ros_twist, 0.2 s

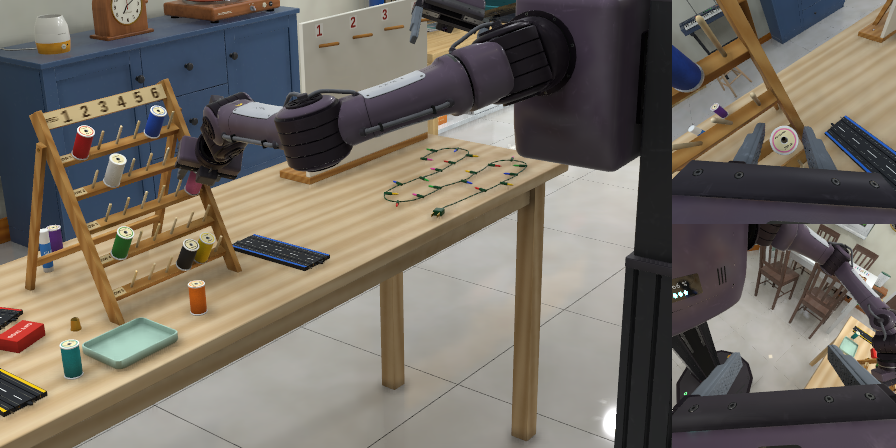R 346 -32 415, -36 76 -55, 73 59 34, 110. L 716 252 187, 74 -34 -58, -59 -74 -32, 48. Camera -642 1515 782, 59 -72 -36, -78 -62 -4

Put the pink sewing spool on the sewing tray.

right_twist: {linear: {x: 0.000, y: 0.000, z: 0.000}, angular: {x: 0.00, y: 0.00, z: 0.00}}
right_gripper: {position: 0.110}
left_twist: {linear: {x: 0.001, y: -0.001, z: -0.002}, angular: {x: 0.00, y: 0.00, z: 0.00}}
left_gripper: {position: 0.008}
